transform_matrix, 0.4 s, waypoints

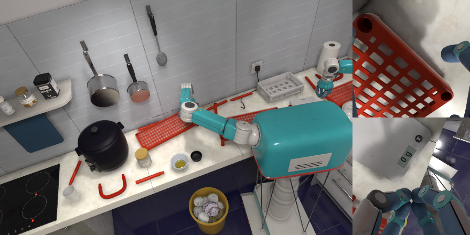R 325 -286 210, 0 1 -100, -97 26 0, 4, tips 0 -9 124, 9 0 123, 0 9 124, -9 0 124. L 523 513 90, 0 0 -100, 40 -92 0, 126, tips 0 49 120, 78 0 121, 0 -97 107, -78 0 121. Base. Camera -748 515 1297, 71 6 -70, -8 -98 -17
right matrix: -0.257 -0.966 0.000 0.325 -0.966 0.257 0.006 -0.286 -0.006 0.001 -1.000 0.210; gripper: 0.004; thumb: 0.000 -0.009 0.124; index: 0.009 0.000 0.123; middle: 0.000 0.009 0.124; ring: -0.009 0.000 0.124
left matrix: 0.918 0.396 0.001 0.523 0.396 -0.918 -0.003 0.513 0.000 0.003 -1.000 0.090; gripper: 0.126; thumb: 0.000 0.049 0.120; index: 0.078 0.000 0.121; middle: 0.000 -0.097 0.107; ring: -0.078 0.000 0.121
base: 0.000 0.000 0.000

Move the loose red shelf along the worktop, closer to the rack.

right matrix: -0.257 -0.966 0.005 0.325 -0.966 0.257 0.006 -0.286 -0.007 -0.003 -1.000 0.210; gripper: 0.003
left matrix: 0.918 0.395 -0.008 0.523 0.395 -0.918 0.008 0.512 -0.004 -0.010 -1.000 0.063; thumb: 0.000 0.049 0.121; middle: 0.000 -0.098 0.106
